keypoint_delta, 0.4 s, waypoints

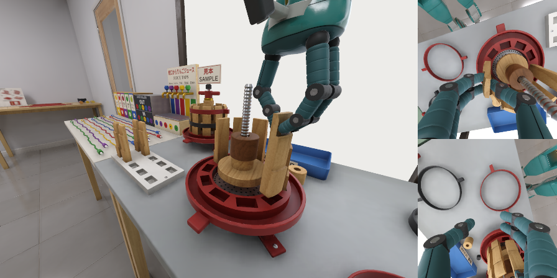R 254 38 90, 0 100 0, -88 0 -48, 44, tips 0 -31 145, 12 30 146, -12 30 147. L 106 43 196, 1 100 -2, -49 2 87, 4, tips 0 10 144, 12 -12 146, -12 -11 146. Base. Head 27 20. Camera 252, 0 34 94, 100 0 0

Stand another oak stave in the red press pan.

R500500500503499502495499498t500499500i500501500m500500500 L505509506504500496500500504t500470481i500526486m500525487 B500500500
